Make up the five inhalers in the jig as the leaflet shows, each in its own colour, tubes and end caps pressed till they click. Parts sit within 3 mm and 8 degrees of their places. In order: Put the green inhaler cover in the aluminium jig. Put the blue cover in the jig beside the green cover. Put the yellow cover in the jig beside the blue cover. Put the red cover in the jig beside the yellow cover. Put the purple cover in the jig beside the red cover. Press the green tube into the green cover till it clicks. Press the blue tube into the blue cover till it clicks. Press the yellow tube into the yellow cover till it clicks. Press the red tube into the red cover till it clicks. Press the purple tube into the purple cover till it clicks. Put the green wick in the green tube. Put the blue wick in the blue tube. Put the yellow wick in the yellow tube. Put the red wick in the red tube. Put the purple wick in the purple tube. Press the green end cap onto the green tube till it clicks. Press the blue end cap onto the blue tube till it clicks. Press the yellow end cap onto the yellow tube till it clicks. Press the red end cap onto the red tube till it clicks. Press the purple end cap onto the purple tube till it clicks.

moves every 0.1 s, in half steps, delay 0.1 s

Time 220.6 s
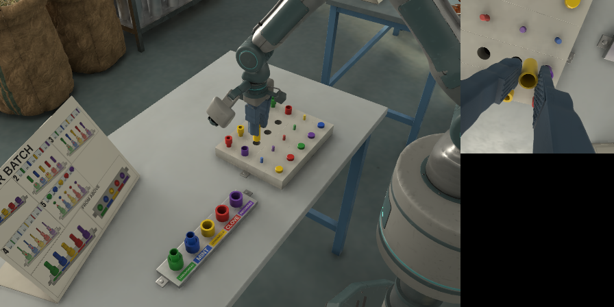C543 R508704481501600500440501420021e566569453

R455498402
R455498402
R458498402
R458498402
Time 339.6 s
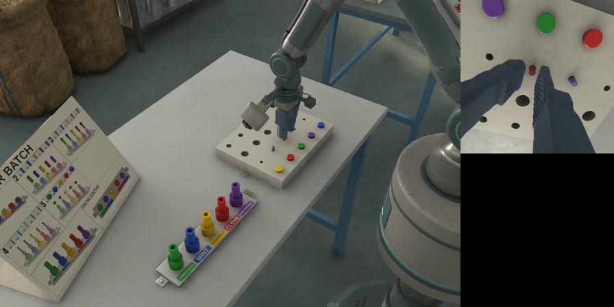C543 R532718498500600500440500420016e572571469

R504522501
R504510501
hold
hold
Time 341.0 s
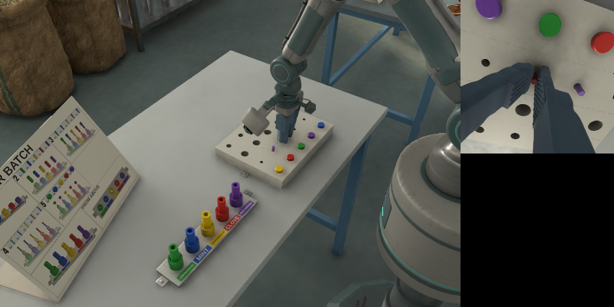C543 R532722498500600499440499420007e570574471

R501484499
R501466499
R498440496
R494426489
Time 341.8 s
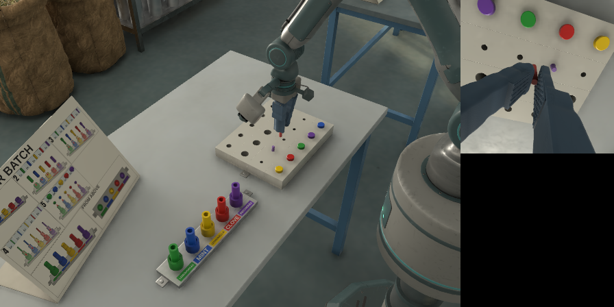C543 R526705489500600500440500420006e575564458

R441486406
R441488406496498502500
R441488406
R441490406496500502500
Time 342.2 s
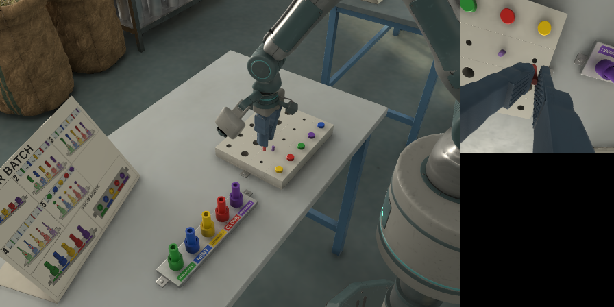C543 R515703471499600499440499420006e571564450

R439488407
R439488407
R441488406497500503500
R444490408
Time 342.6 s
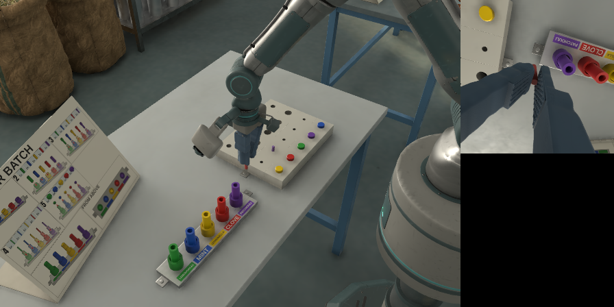C543 R500700449499600498440498420006e564566437

R447492417496500502500
R453496428496500502500
R466504449
R481506468
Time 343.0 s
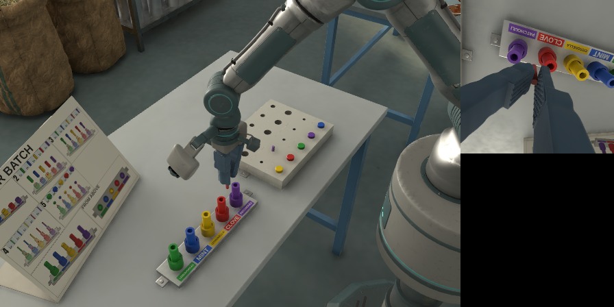C543 R489700432498600497440496420006e559570430

R494504486
R500500497
hold
R501498501499500501500
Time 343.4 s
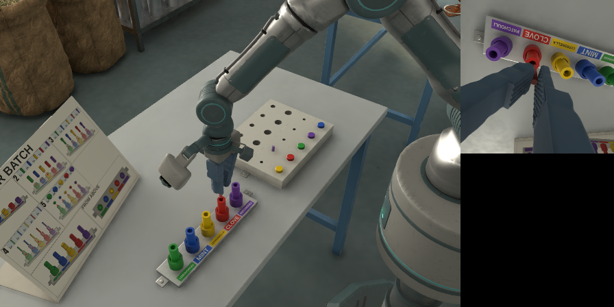C543 R487701429498600496440496420006e558571429

R503498500
hold
hold
R503498500
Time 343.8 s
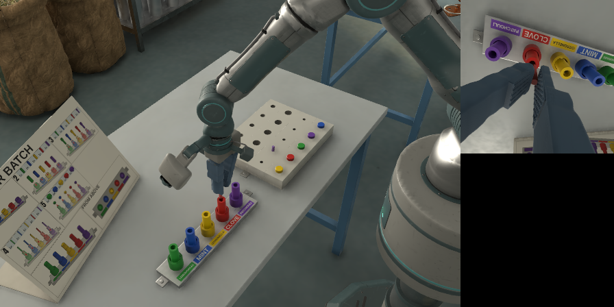C543 R487701429498600496440495420006e558571429

R503502500
R503504500
R501504501
R501504501
R503506503
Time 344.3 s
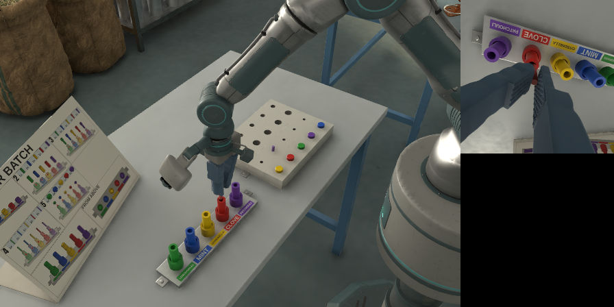C543 R487702429498600496440495420006e558571429

R504510501
R503514500
R503524500
R501530501
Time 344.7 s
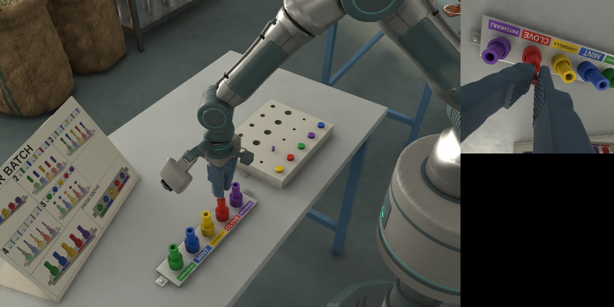C543 R487705429498600496440495420006e556573430

R501524501
R501514501500500503500
hold
hold
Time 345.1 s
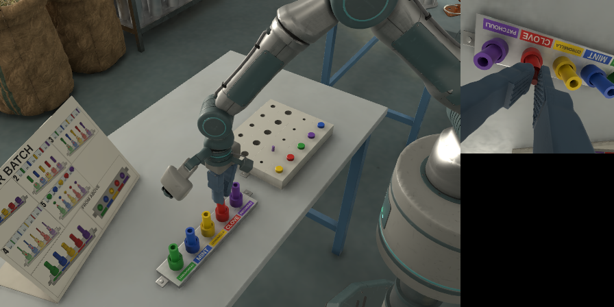C543 R487710429497600496440495420006e554575430

hold
hold
hold
R503496503
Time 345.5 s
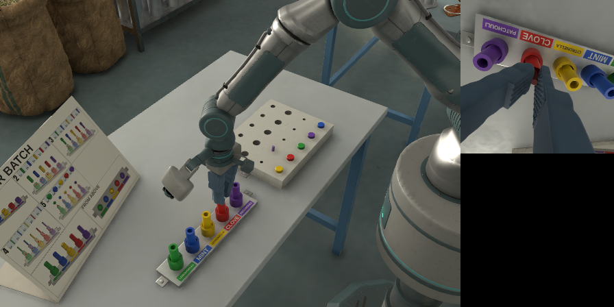C543 R487710429497600496440495420006e554575430

hold
hold
hold
R503498503500500500510
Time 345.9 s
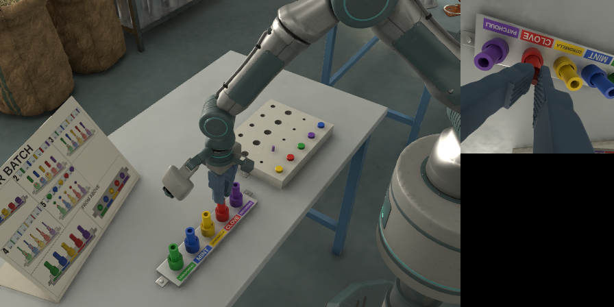C543 R487710429497600496440495420006e554575430

hold
hold
R503496500
hold
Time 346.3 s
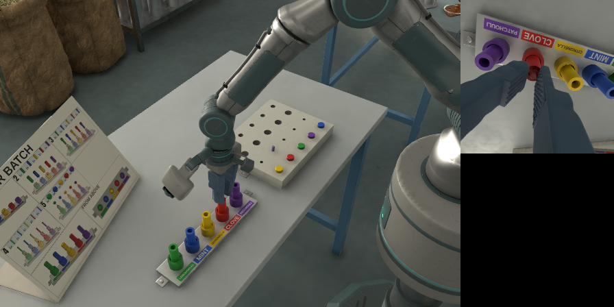C543 R487710430497600496440495420016e554575430

hold
hold
hold
R506482505
R512468517
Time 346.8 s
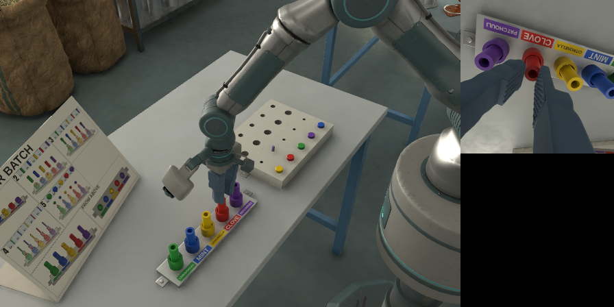C543 R487710429497600496440495420016e555574430

R528470543501500499500
R546484568
R556496583501500499500
R559504589501500499500
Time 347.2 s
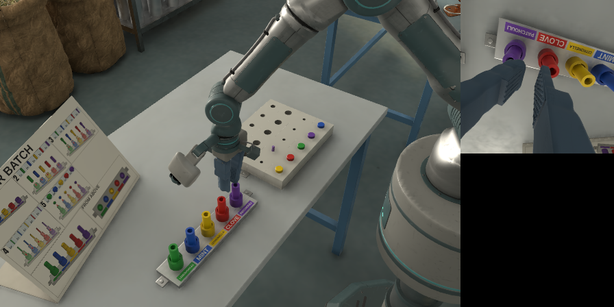C543 R494705440497600496440496420016e560570436

R559508589503500497500
R559510589
R559510589504500498500
R559508589
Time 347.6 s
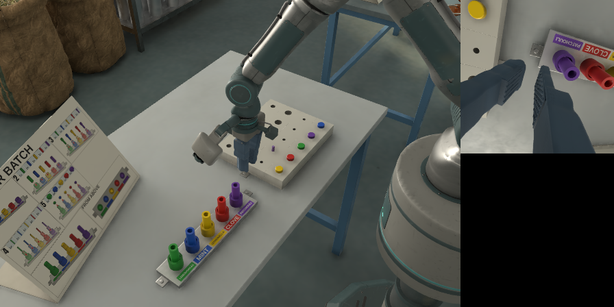C543 R504707456498600497441497420016e563568444

R559510589504500498500
R559512586
R553514578503500497500
R546516568
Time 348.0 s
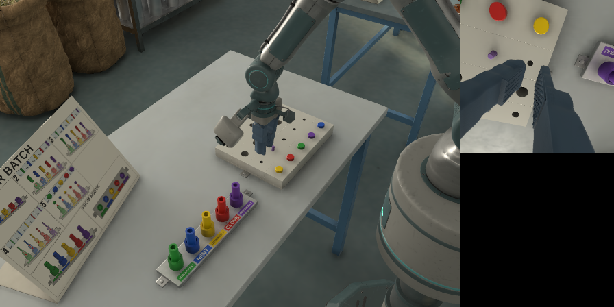C543 R517710477499600499441498420016e569568456

R532520547
R519520526
R507512510
hold
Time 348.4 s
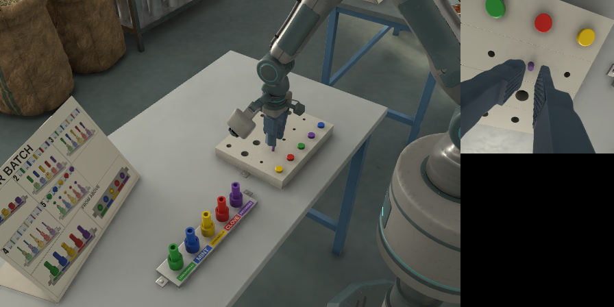C543 R523715486500600499441499420016e568570461

hold
hold
hold
hold
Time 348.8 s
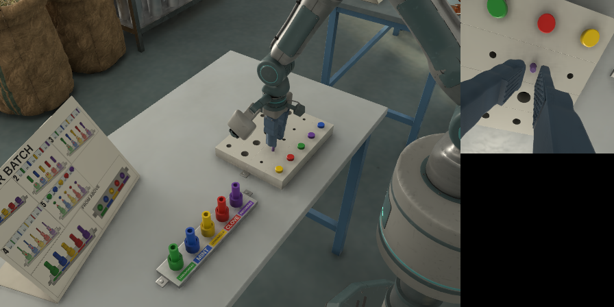C543 R523715486500600499441499420016e568570461

R503498497
R501498496
hold
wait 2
R501508499
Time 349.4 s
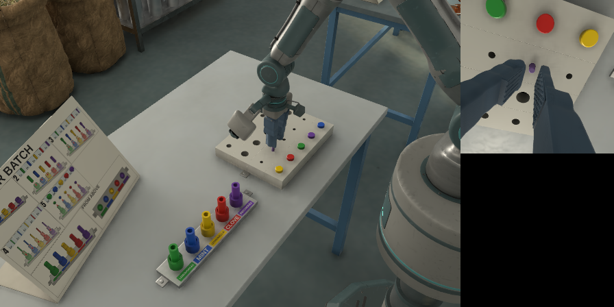C543 R523715486500600499441500420016e568570461

R501520499
R501530501
R503530503
R504522501
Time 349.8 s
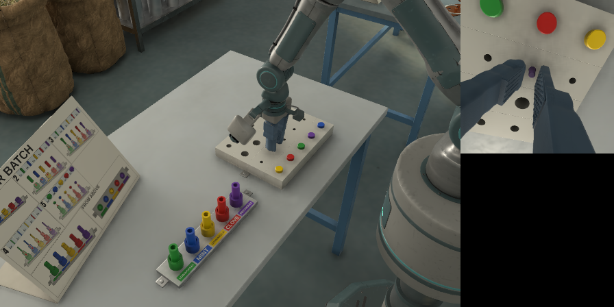C543 R523721486500600499441500420016e565574463

R503510500
R503502500
hold
R503498500500500500490
hold
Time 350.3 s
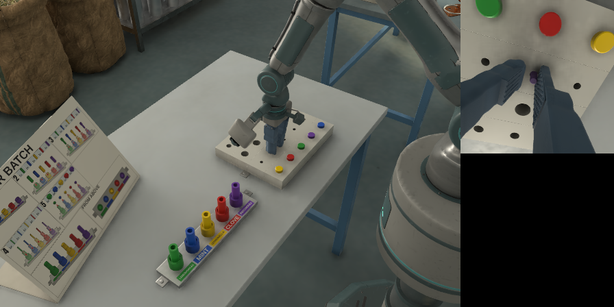C543 R523722487500600499441499420016e564575464

hold
hold
hold
hold
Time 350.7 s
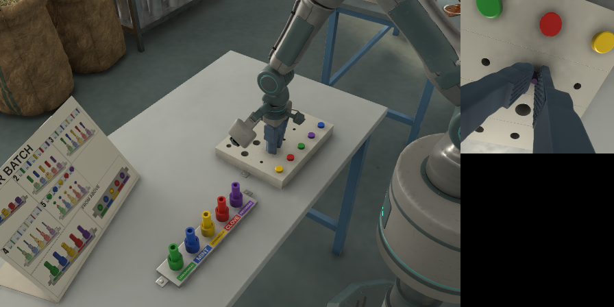C543 R523722487500600499441499420007e564575464

R501498499503500500497
hold
R501498499500500500500
hold
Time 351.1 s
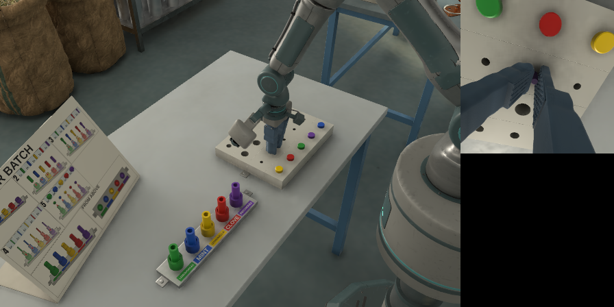C543 R523722486500600500441500420006e564575464

hold
R503484500
R501468499
R501446496
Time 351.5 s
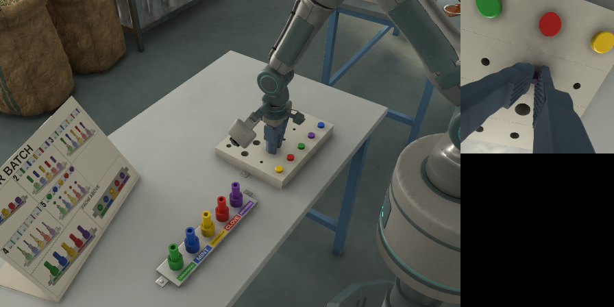C543 R523721487500600500441500420006e565574463

R498432490
R482434467
R463448437499500501500
R451464421
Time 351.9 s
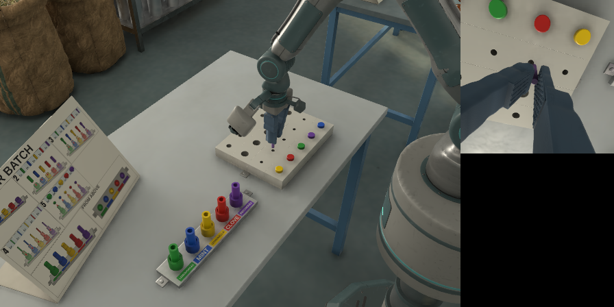C543 R522709484500600500441500420006e571567458

R449474417496500502500
R449478414
R449480414496500502500
R449480414497500503500
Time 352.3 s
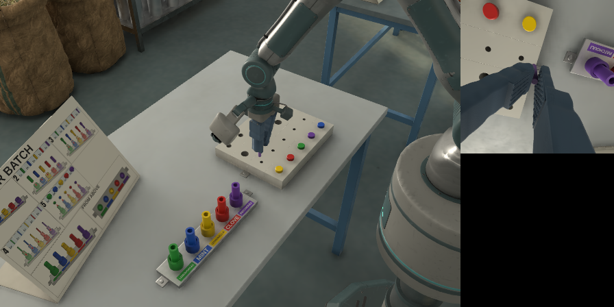C543 R511703467499600499440498420006e569565448

R451482415497500503500
R455486422496500502500
R461492433496500502500
R473500453
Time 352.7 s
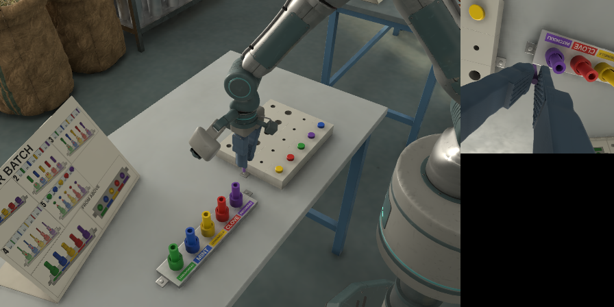C543 R500700447498600497440497420006e565566437

R484504468
R494504486
R498500496
hold
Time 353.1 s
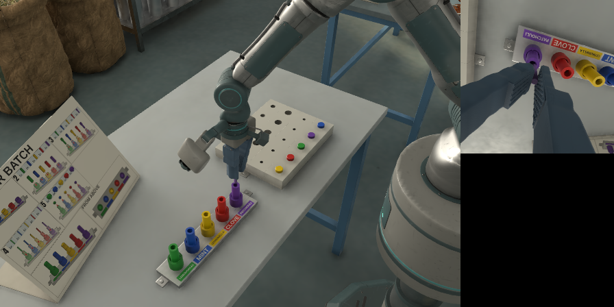C543 R496701441498600496440496420006e563567435

R503496503499500501500
hold
hold
R503498500
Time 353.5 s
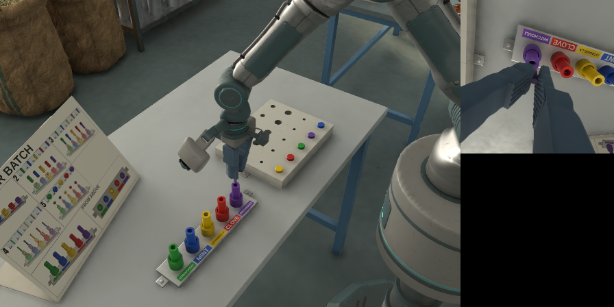C543 R496701441497600496440495420006e563567436

hold
hold
R504498501
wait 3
R501506501
R503514503
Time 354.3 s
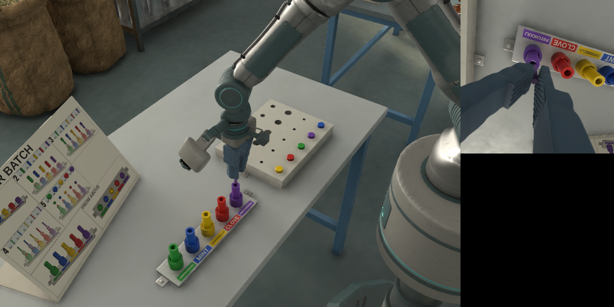C543 R496701441497600496440495420006e563567436

R503518503
R503518500
R503524500
R503530500
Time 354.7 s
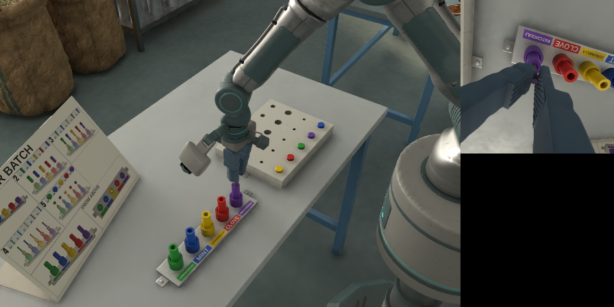C543 R496705442497600496440495420006e560569436

R503524500
R501514501
R503504500
hold
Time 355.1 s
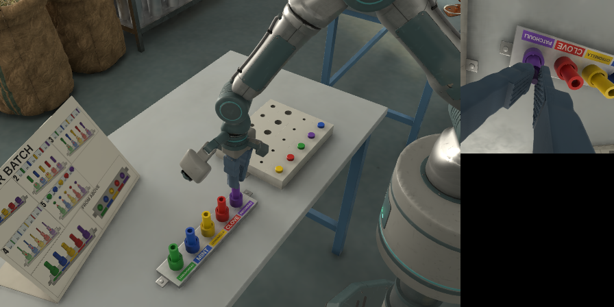C543 R496710442497600496441495420006e558571437

hold
hold
R501498501499500499510
hold
R503498500500500500500
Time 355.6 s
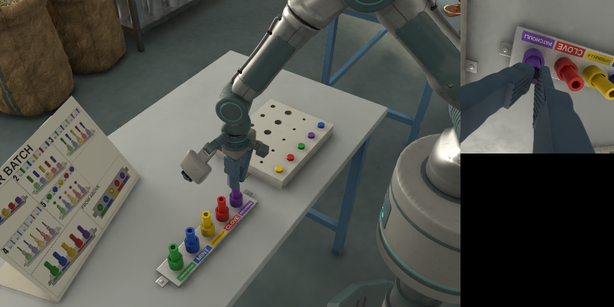C543 R496710442498600495440495420009e558572437

R503496500
hold
hold
hold
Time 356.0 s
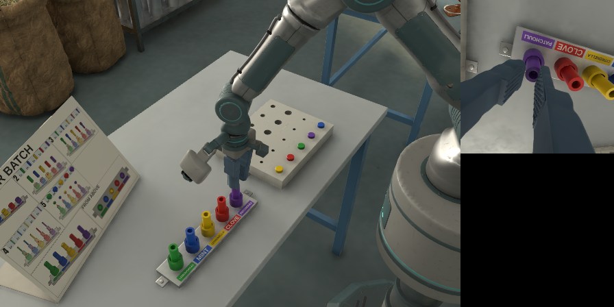C543 R496710442498600496441495420016e558572437

R509484505500500500509
R517470514499500501500
R536470534497500503500
R557484554497500503500
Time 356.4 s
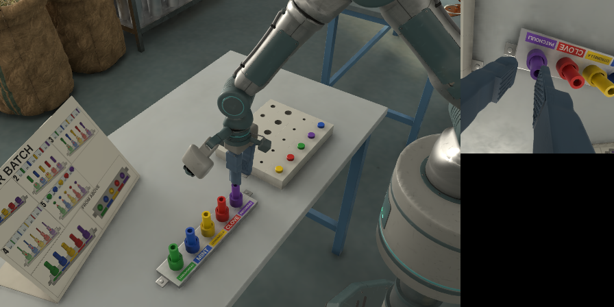C543 R500706445497600495441494420025e562568438

R570500569497500503500
R574508573497500503500
R577510573497500503500
R577512573497500503500
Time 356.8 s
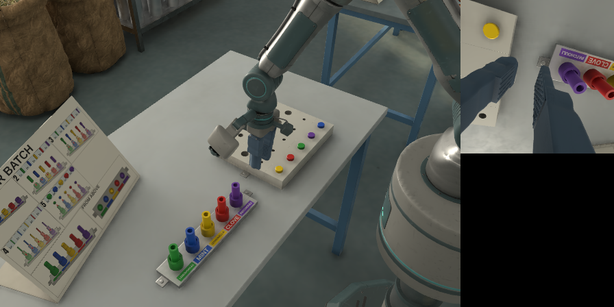C543 R513707458495600492441491420025e568565445

R576512571497500503500
R576514571
R576514571497500500500
R574514570496500502500
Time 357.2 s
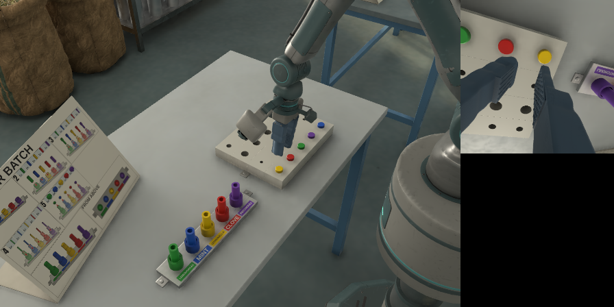C543 R530710475492599489441486420025e576563458

R568518565
R560520553499500501500
R541522536
R523520519
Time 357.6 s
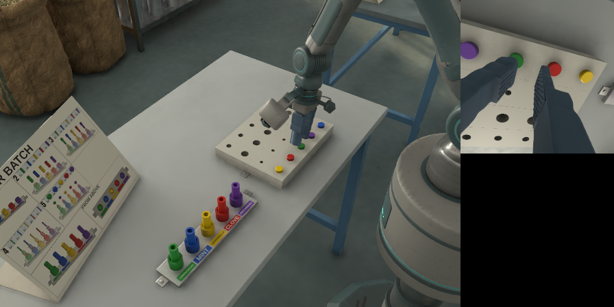C543 R542715487490599486441483421025e580565469

R510514507
hold
hold
hold
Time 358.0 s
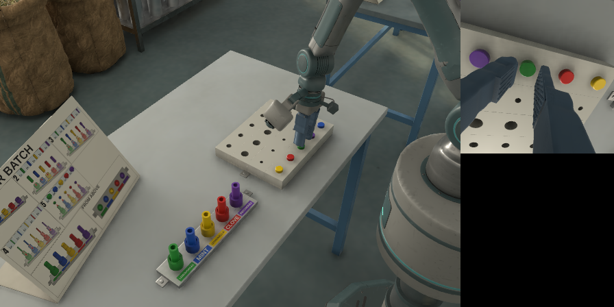C543 R543717488491599487441484421025e580567470

hold
hold
R498496496
hold
hold
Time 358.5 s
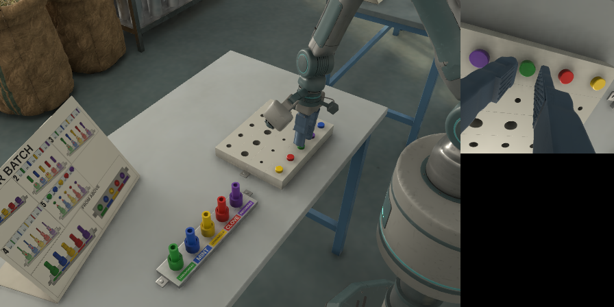C543 R543717488491599487441484421025e579566470

hold
R501508499
R501518499
R501522499
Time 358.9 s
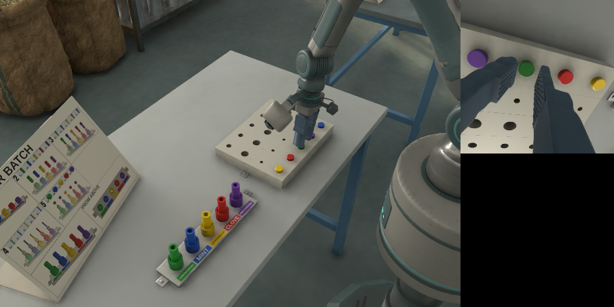C543 R543719488491599487441484421025e578568471

R501516499
R503510500
R504506498
hold
